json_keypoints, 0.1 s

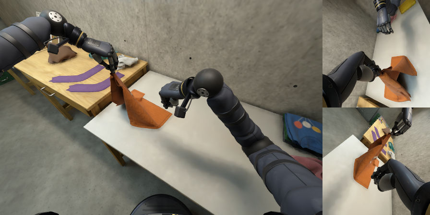R 475 -30 263, 20 -2 -98, 57 81 10, 0, tips 14 48 118, 24 51 126, 3 49 125, -13 51 122, -28 53 109. L 616 215 343, 17 -14 -97, 3 99 -14, 0, tips 13 -42 124, 22 -50 126, 5 -48 126, -13 -47 121, -28 -49 109. Base. Head 0 49. Camera 128 0 646, 66 0 -75, 0 -100 0
{"right": {"points": [451.5, -28.1, 380.4, 469.8, -38.5, 261.8, 481.2, -22.3, 263.9], "thumb": [13.6, 47.6, 118.4], "index": [24.0, 51.3, 125.8], "middle": [3.0, 49.4, 125.2], "ring": [-12.5, 51.2, 121.7], "little": [-27.9, 52.9, 109.0]}, "left": {"points": [595.9, 231.7, 460.1, 616.7, 224.4, 341.7, 616.0, 204.6, 344.5], "thumb": [13.3, -41.8, 124.0], "index": [21.8, -50.1, 125.6], "middle": [5.0, -47.8, 126.0], "ring": [-12.8, -47.2, 121.2], "little": [-28.0, -49.4, 109.1]}, "base": [0.0, 0.0, 0.000], "head": [-0.001, 0.850]}

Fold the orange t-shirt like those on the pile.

{"right": {"points": [436.1, -37.4, 380.2, 454.2, -48.1, 261.6, 466.0, -32.1, 263.7], "thumb": [8.5, 44.6, 119.3], "index": [23.6, 50.4, 125.7], "middle": [3.0, 50.0, 125.0], "little": [-27.8, 53.0, 109.0]}, "left": {"points": [585.6, 219.8, 459.8, 605.7, 212.0, 341.3, 604.7, 192.2, 344.1], "thumb": [20.4, -79.1, 103.4], "index": [18.3, -27.6, 115.0], "middle": [4.7, -36.4, 119.7], "ring": [-12.8, -47.0, 121.1]}, "base": [13.8, 0.1, 0.016]}
